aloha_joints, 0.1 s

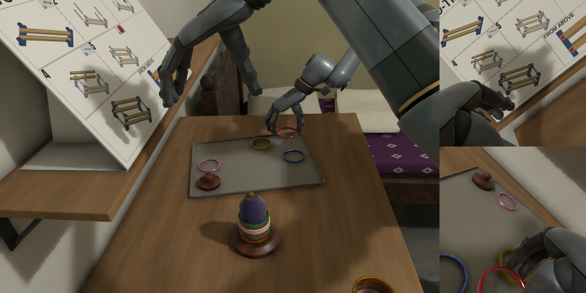R joints 11 103 -38 142 38 -40 67, 457 -259 65, 0 1 -100, 98 20 1, 66, tips 16 4 124, 27 85 124, 6 87 125, -16 80 121. L joints 73 77 -27 109 82 -101 45, 556 265 432, 0 0 -100, -100 0 0, 96, tips 17 13 122, 29 -106 123, 6 -107 125, -18 -107 121. Torso joints 588. Camera 452 714 617, 20 -83 -53, -98 -16 -11
[1.277, 1.342, -0.471, 1.907, 1.424, -1.760, 0.792, 1.00, 0.017, 0.013, 0.122, 0.029, -0.106, 0.123, 0.006, -0.107, 0.125, -0.018, -0.107, 0.121, 0.198, 1.797, -0.666, 2.485, 0.661, -0.702, 1.167, 0.69, 0.016, 0.004, 0.124, 0.027, 0.085, 0.124, 0.006, 0.087, 0.125, -0.016, 0.080, 0.121, 0.588]

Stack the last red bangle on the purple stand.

[1.277, 1.341, -0.471, 1.906, 1.423, -1.760, 0.792, 1.00, 0.017, 0.013, 0.122, 0.029, -0.106, 0.123, 0.006, -0.107, 0.125, -0.018, -0.107, 0.121, 0.340, 1.607, -0.679, 2.517, 0.721, -0.939, 1.102, 0.65, 0.017, 0.006, 0.124, 0.027, 0.082, 0.124, 0.006, 0.087, 0.125, -0.016, 0.080, 0.121, 0.588]
